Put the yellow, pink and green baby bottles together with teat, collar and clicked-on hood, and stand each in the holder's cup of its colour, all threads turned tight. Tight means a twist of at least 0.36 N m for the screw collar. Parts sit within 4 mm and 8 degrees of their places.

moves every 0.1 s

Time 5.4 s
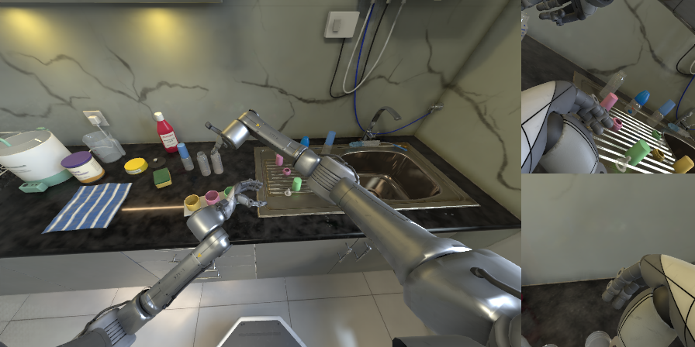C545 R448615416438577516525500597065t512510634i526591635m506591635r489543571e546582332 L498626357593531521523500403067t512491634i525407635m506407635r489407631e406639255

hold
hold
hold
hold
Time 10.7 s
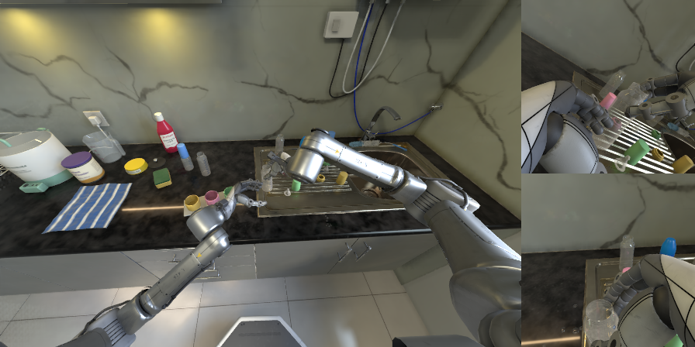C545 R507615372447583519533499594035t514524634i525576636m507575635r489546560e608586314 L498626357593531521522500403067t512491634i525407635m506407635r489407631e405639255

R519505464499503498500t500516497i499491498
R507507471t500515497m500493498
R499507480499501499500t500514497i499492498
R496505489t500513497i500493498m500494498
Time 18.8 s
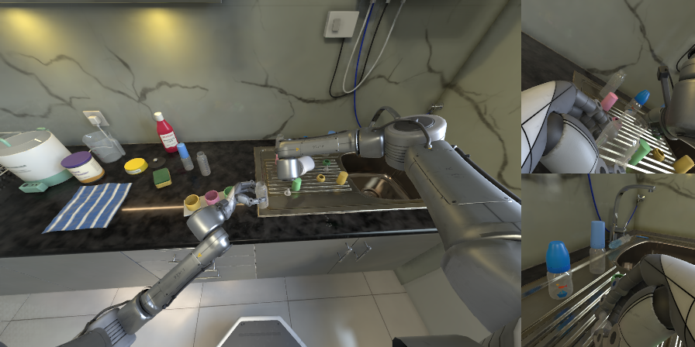C545 R542635405495581558591480536011t516536634i526562635m507564635r489545564e585553335 L498626357593531521522500403033t514475634i525426635m507425635r489426631e406639255

R471471466497481498500t500506499r500501499 Lt502459483
R471470466497481498500t500506498 Lt502459483
R471469467497481498500t499506498m500496498 Lt502459483
R471469467497481498500t499506498 Lt502459483
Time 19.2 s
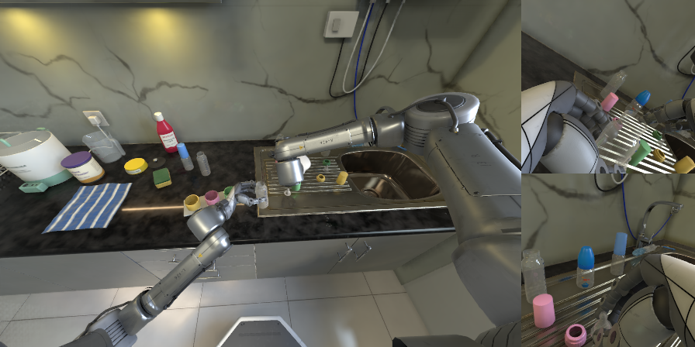C545 R529623391483584551578480560010t516536634i526562635m507564635r489546563e589541334 L498626357592531522523500403033t514475634i525426635m507425635r489426631e406640255

R471469467497481498500t499506498 Lt502459483
R471470466497481498500t499506498m500497499 Lt502459483
R469471466497481497500t499506498 Lt502459483
R468473465498481497500t499506498 Lt502459483
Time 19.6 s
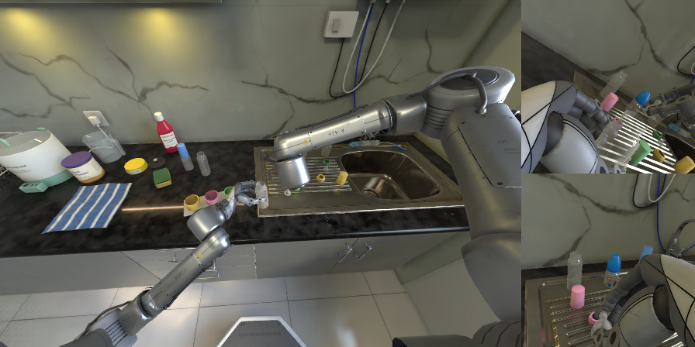C545 R518613378474586543561480577010t516536634i526562635m507563635r489546563e589530332 L498626357592531522523500403033t514475634i525426635m507425635r489426631e406640255

R467476465498481497500t499506499 Lt502459483
R467481465498483498500t499506499 Lt502459483
R467486467498486498500t499506499 Lt502459483r501506498
R472492472499491499500t499506498 Lt502459483
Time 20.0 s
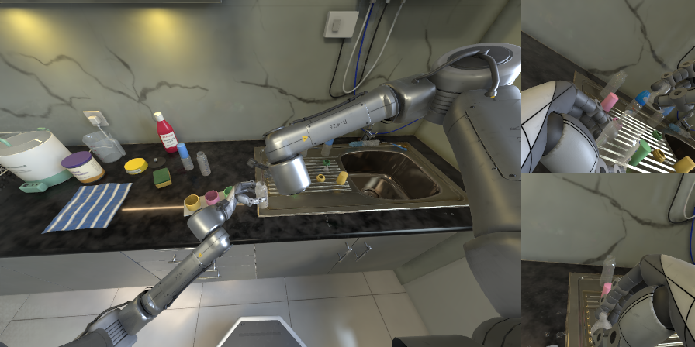C545 R505604364468588534539480590010t516536634i526562635m507563635r489546563e584523333 L498626357592531522523500403033t514475634i525426635m507425635r489426631e406640255

R480500479500495499500t499505499 Lt502459484
R488503487t498504499i500498500r500500501 Lt502459484
Rt498504499r500499501 Lt502459483
R500500498t498504498m500498499r500499502 Lt502459483
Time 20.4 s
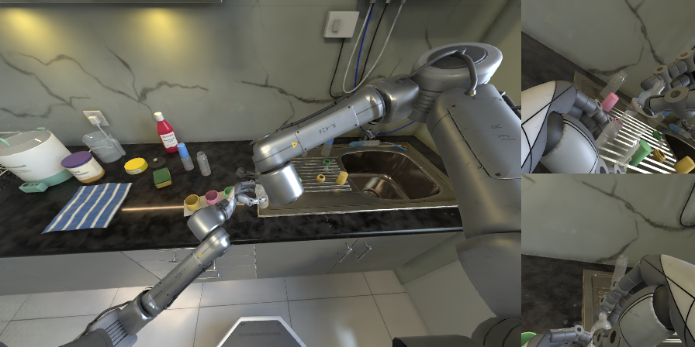C545 R497604356467589531533480592011t516536634i526562636m507563635r489545563e578524334 L498626357592531522523500403033t514475634i525426635m507425635r490426631e407640255

Rt498505498 Lt502459483
Rt498505499 Lt502459484
Rt498505499 Lt502459484
R500500499500500501500t498505499 Lt502459483
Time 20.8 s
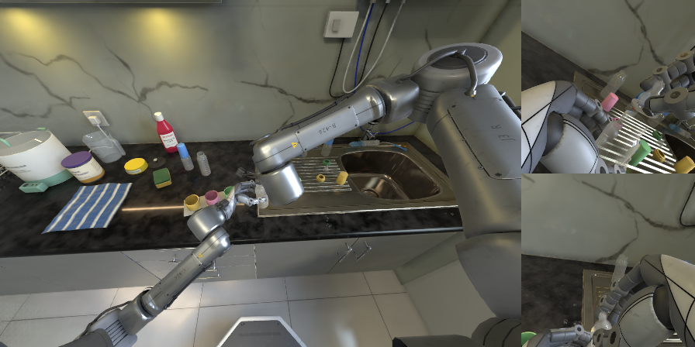C545 R497604356467589531533480592011t516535634i526562636m507564635r489545565e578524334 L498626357592531522523500403033t514475634i525426635m507425635r490426631e406640255

R502502499501500503500t498505499 Lt502459483
R504505499502500506500t498505499 Lt502459483
R505507499503500507500t498505499 Lt502459484
R505507498503500507500t498505498 Lt502459484
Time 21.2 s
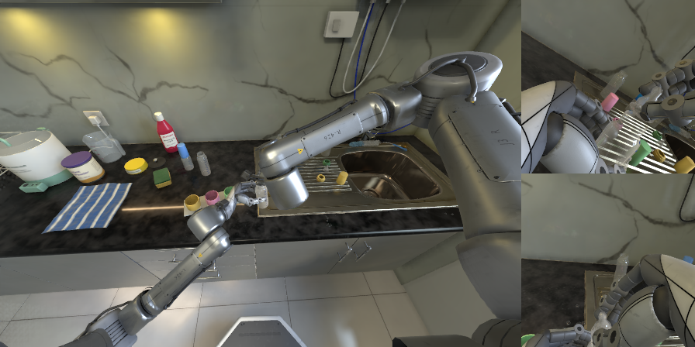C545 R498605356462586533534480592011t516536634i526562636m507564635r489545565e582527334 L498626357592531522523500403033t514475634i525426635m507425635r490426631e407640255

R503506498502500505500t498505498 Lt502459483
R501506498t498504498i499498499 Lt502459483
R500506498t498504499 Lt502459483
R500505498t498504499 Lt502459484
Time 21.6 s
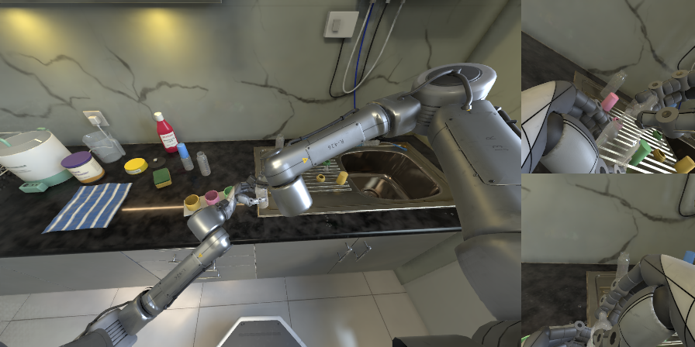C545 R498608356457583535535480592011t516536634i526562636m507564635r489545565e583531334 L498626357592531522523500403033t514475634i525426635m507425635r490426631e406640255

R501503499t498505499m500497499 Lt502459484
Rt498506499 Lt502459484
Rt498506498i499497499m500496499r500500499 Lt502459483
R500502498t498506498 Lt502459483
Rt498504499m500497499 Lt502459483
